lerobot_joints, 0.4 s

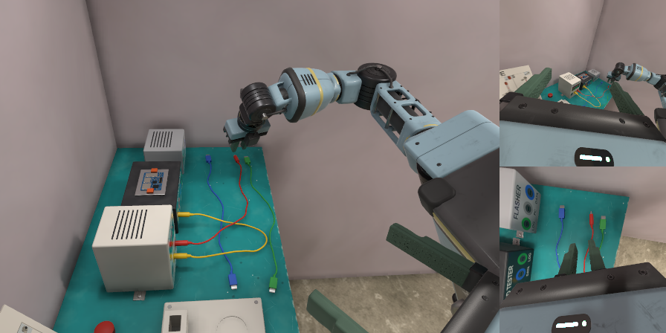R joints 91 98 -60 107 -114 86 87, 396 -653 891, 11 -45 -89, -97 -26 1, 22. L joints 120 43 -51 136 61 -48 -132, 417 10 1207, 48 -87 -7, -88 -48 -1, 110. Torso joints 333. Base. Camera 573 180 1469, -20 -77 -61, -98 21 5
{"right_j1.pos": 90.7, "right_j2.pos": 98.2, "right_j3.pos": -60.4, "right_j4.pos": 107.3, "right_j5.pos": -113.8, "right_j6.pos": 85.8, "right_j7.pos": 86.8, "right_grip.pos": 20, "left_j1.pos": 119.9, "left_j2.pos": 43.0, "left_j3.pos": -51.0, "left_j4.pos": 136.5, "left_j5.pos": 61.4, "left_j6.pos": -47.7, "left_j7.pos": -131.6, "left_grip.pos": 100, "t1.pos": 332.9, "forward.pos": 0.0, "left.pos": 0.0, "turn_left.pos": 0.0}

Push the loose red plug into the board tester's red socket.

{"right_j1.pos": 91.7, "right_j2.pos": 98.4, "right_j3.pos": -67.6, "right_j4.pos": 101.5, "right_j5.pos": -115.2, "right_j6.pos": 81.5, "right_j7.pos": 89.7, "right_grip.pos": 20, "left_j1.pos": 119.8, "left_j2.pos": 43.1, "left_j3.pos": -51.0, "left_j4.pos": 136.6, "left_j5.pos": 61.3, "left_j6.pos": -47.7, "left_j7.pos": -131.5, "left_grip.pos": 100, "t1.pos": 333.9, "forward.pos": 0.1, "left.pos": 0.0, "turn_left.pos": 0.0}
